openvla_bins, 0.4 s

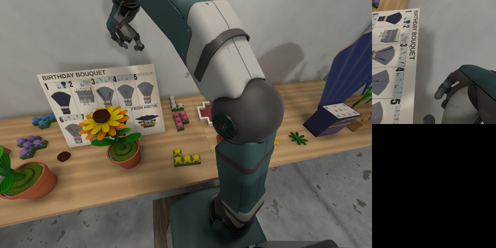R -186 -259 461, 16 38 91, -90 -33 29, 19, tips 17 23 106, 17 71 108, 6 44 74. Base. Head -12 49. Camera 507, 0 -66 -75

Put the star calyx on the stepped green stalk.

187 120 153 113 154 173 50 128 128 128 128 128 128 128 128 128 128 128 128 128 128
